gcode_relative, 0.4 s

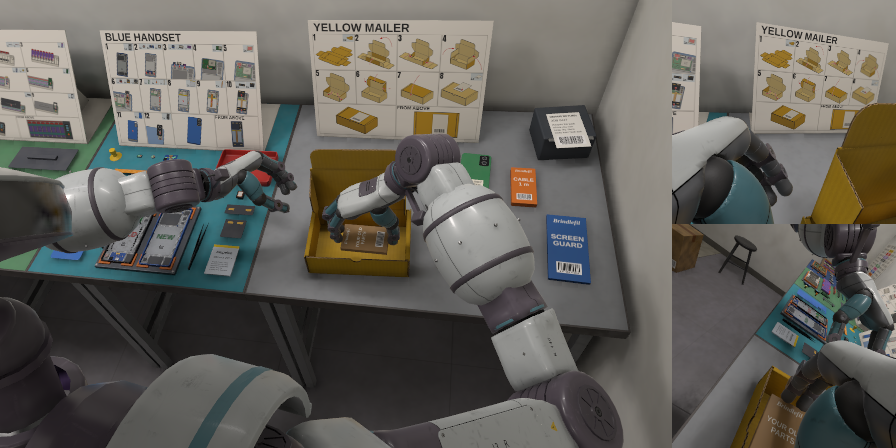R 616 -142 111, 3 1 -100, -11 99 1, 90, tips 21 2 153, 30 111 155, 5 112 154. L 664 47 132, 11 -63 -77, -98 -18 0, 36, tips 22 -30 153, 30 -86 155, 6 -86 155. Base. Camera 22 -358 986, 55 25 -79, 29 -95 -10

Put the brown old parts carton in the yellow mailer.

T1 G91 G1 X4.9 Y16.3 Z-2.2 A0.0 B-0.8 C4.0 S74.7
T2 G91 G1 X0.0 Y0.0 Z0.0 A0.0 B0.0 C0.0 S36.0
